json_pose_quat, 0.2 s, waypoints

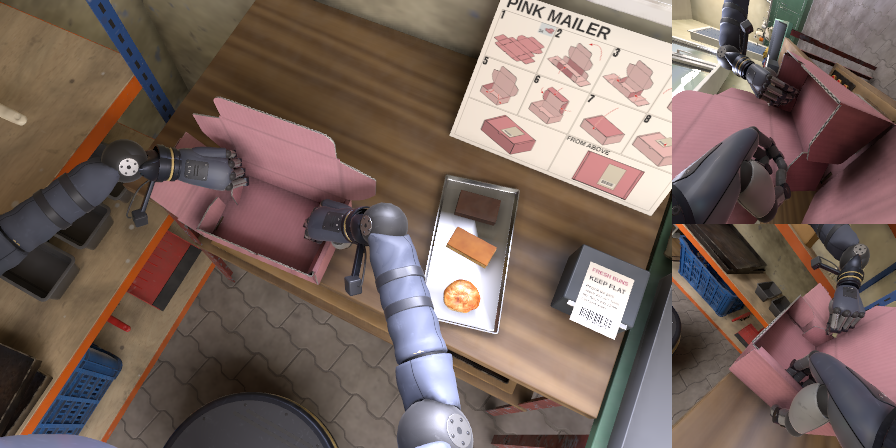R 569 -8 27, 14 4 -99, -13 99 2, 25, tips 15 28 124, 21 69 125, 4 67 126, -12 63 122, -28 64 110. L 601 212 67, 58 -5 -81, -12 98 -14, 0, tips 14 -41 105, 20 -50 106, 7 -45 63, -10 -43 56, -22 -42 51. Base. Camera 289 -228 981, 31 22 -93, 46 -89 -6
{"right": {"position": [0.569, -0.008, 0.027], "rotation": [0.073, -0.066, 0.995, 0.014], "gripper": 0.025, "thumb": [0.015, 0.028, 0.124], "index": [0.021, 0.069, 0.125], "middle": [0.004, 0.067, 0.126], "ring": [-0.012, 0.063, 0.122], "little": [-0.028, 0.064, 0.110]}, "left": {"position": [0.601, 0.212, 0.067], "rotation": [0.304, -0.078, 0.948, -0.051], "gripper": 0.000, "thumb": [0.014, -0.041, 0.105], "index": [0.020, -0.050, 0.106], "middle": [0.007, -0.045, 0.063], "ring": [-0.010, -0.043, 0.056], "little": [-0.022, -0.042, 0.051]}, "base": [0.000, 0.000, 0.000]}

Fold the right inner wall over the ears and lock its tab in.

{"right": {"position": [0.571, -0.010, 0.024], "rotation": [0.057, -0.068, 0.995, 0.043], "gripper": 0.006, "thumb": [0.016, 0.043, 0.119], "index": [0.021, 0.061, 0.123], "middle": [0.004, 0.062, 0.124], "ring": [-0.012, 0.061, 0.121], "little": [-0.028, 0.065, 0.110]}, "left": {"position": [0.603, 0.214, 0.055], "rotation": [0.300, -0.078, 0.950, -0.048], "thumb": [0.020, -0.059, 0.093], "index": [0.024, -0.033, 0.094], "middle": [0.007, -0.045, 0.062], "ring": [-0.010, -0.044, 0.055]}}
